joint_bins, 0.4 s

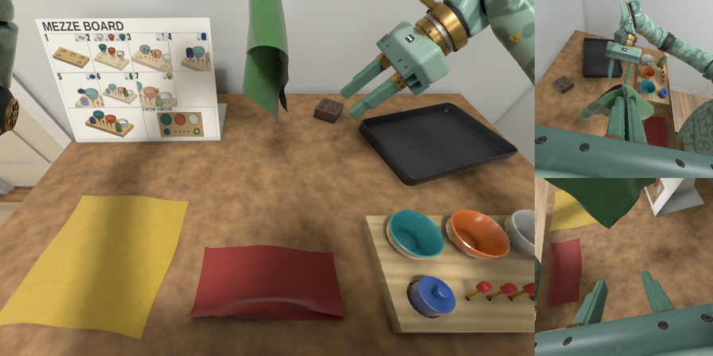R joints 88 43 -49 95 142 -109 -4, 544 -150 224, -1 65 -76, 100 1 0, 50. L joints 103 21 -37 82 144 -114 17, 532 33 411, 0 -81 -59, -100 0 1, 2. Torso joints 214. Base. Head 0 52. Camera 198 0 440, 62 0 -78, 0 -100 0

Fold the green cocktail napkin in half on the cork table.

127 129 129 129 129 128 126 116 128 128 129 130 127 131 130 9 128 128 128 128 128 128
